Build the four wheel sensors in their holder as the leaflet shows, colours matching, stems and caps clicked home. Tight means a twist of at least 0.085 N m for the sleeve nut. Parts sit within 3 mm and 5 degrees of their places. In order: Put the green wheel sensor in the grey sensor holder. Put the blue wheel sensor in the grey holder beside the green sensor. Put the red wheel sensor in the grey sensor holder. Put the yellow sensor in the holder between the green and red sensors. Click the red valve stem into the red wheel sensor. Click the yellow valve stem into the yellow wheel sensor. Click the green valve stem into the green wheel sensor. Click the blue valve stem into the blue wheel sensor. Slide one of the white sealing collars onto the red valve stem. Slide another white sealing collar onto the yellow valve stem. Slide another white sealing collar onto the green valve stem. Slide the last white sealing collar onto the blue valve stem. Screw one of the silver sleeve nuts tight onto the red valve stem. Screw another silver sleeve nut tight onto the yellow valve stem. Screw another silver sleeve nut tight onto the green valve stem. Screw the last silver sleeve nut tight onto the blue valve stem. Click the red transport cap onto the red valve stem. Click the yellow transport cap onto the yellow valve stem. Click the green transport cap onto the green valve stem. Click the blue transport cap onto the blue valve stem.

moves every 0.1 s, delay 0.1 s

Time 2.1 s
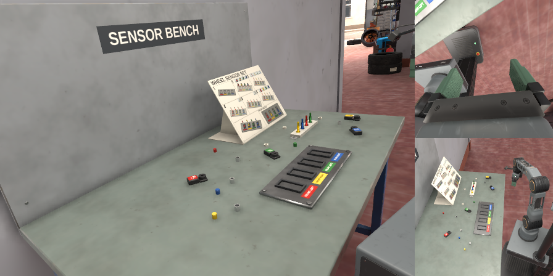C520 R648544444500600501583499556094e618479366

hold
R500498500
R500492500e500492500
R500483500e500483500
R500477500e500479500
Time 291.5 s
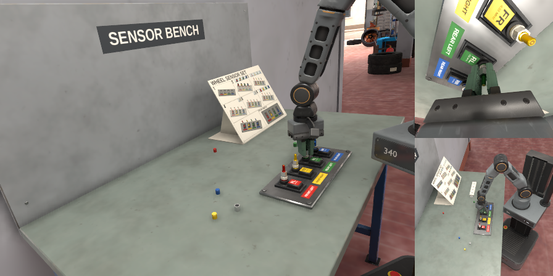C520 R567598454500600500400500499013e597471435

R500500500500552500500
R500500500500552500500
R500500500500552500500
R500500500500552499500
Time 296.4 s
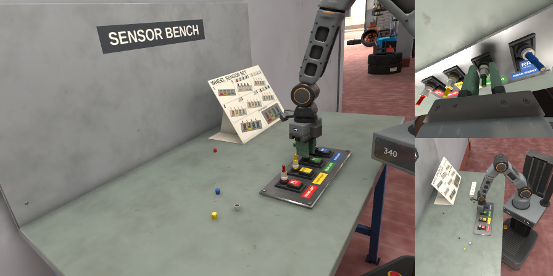C520 R567599454499600500575500566023e596471435

R500500500500448500500
R500500500500447500500
R500500500500448500500
R500500500500448500500
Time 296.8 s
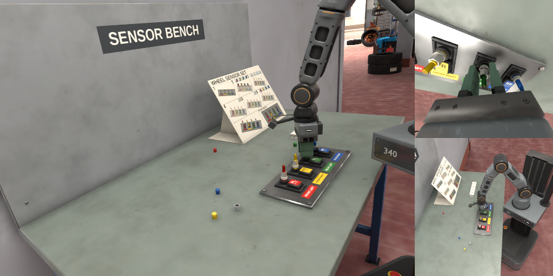C520 R567599454499600500504500600023e596471435

R500500500500447500500
R500500500500448500500
R500500500500448500500
R500500500500448500500
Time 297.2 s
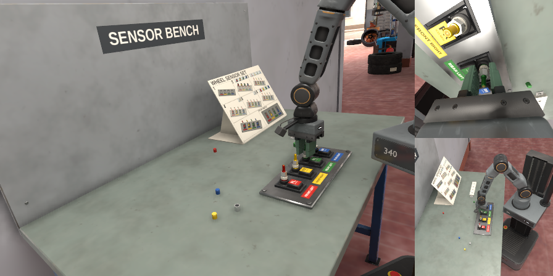C520 R567599454499600500431499572023e596472435

R500500500500448500500
R500500500500447500500
R500500500500451500500
R500499500500470500500
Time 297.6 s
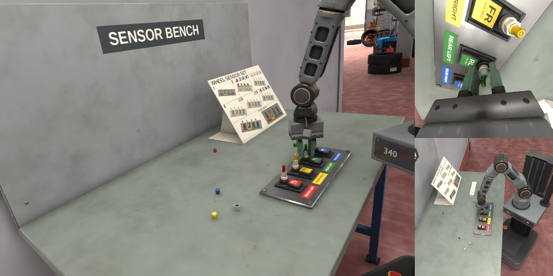C520 R567599454500600500400500501023e596472435

hold
R500500500
R500500500500500500477
hold
R500500500
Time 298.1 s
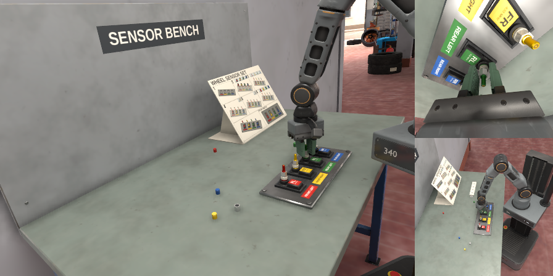C520 R567599454500600501401500484023e596471435

hold
hold
hold
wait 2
R500500500500523500500
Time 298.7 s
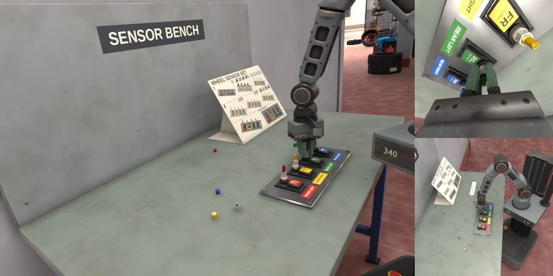C520 R567599454500600501401500483013e596471435

R500500500500545500500
R500500500500551500500
R500500500500552500500
R500500500500552500500
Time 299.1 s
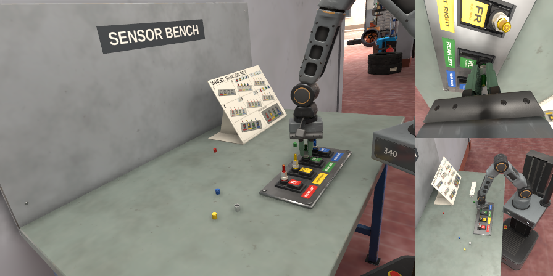C520 R567599454499600500407499536013e597471435

R500500500500552500500
R500501500500553499500
R499501500500553499500
R499500500500552500500
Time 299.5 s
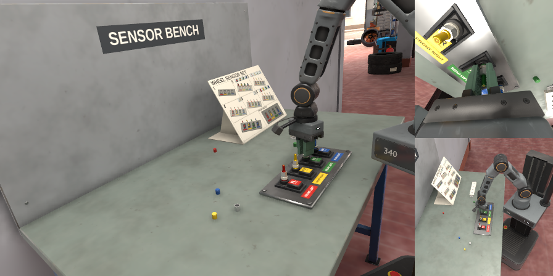C520 R567599454500600500462500593013e596471435

R500501500500552500500
R500501500500552500500
R500501500500552500500
R500501500500553500500
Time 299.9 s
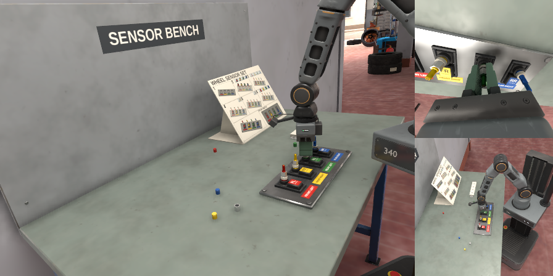C520 R567599454500600500540500592013e596472435

R500501500500552500500
R500501500500552499500
R500501500500553499500
R500501500501552500500
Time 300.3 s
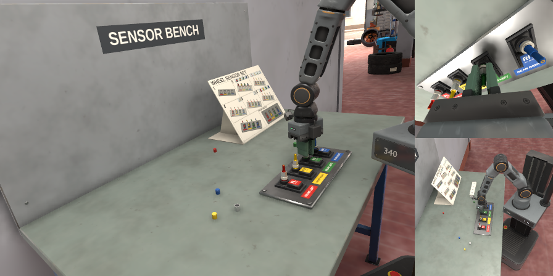C520 R567599454500600500594500534013e596472435

R500501500501552500500
R500501500500552500500
R500501500500552500500
R500501500500552500500
